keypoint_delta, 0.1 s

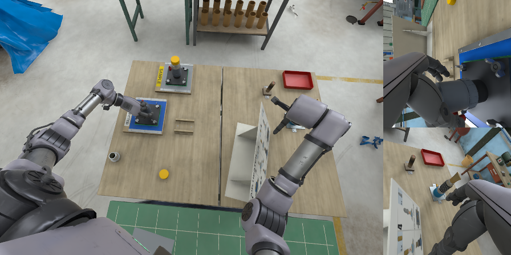R 367 607 251, -4 99 -13, 80 11 59, 96, tips 15 -12 123, 26 105 124, 5 106 125, -16 106 122, -40 102 103. L -256 816 428, 44 75 48, -69 -5 72, 82, tips 15 1 124, 25 -95 125, 5 -96 125, -11 -40 66, -27 -37 59. Base. Camera 924, 0 93 36, 100 0 0

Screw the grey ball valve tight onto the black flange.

Rt500500500i500500500r500500500 L499498499504500498498500504t500500500i500501500m500502500r500501500l500500499 B500500500
